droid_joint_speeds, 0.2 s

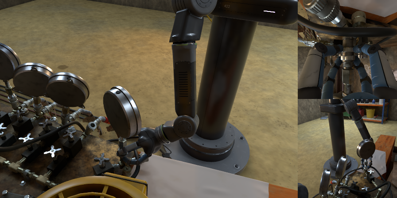R joints 27 116 26 55 44 -63 -72, 491 -238 361, 26 -76 -60, 81 -16 56, 33, tips 0 -23 145, 25 4 144, 3 26 147, -25 -1 146. Camera 962 42 993, -75 -31 -59, -40 92 2

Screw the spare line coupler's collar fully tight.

[-0.35, 0.02, -0.23, -0.37, 0.78, 0.11, -0.01, 0.88, 0.000, 0.000, 0.000, 0.000, 0.000, 0.000, 0.000, 0.000, 0.000, 0.000, 0.000, 0.000]
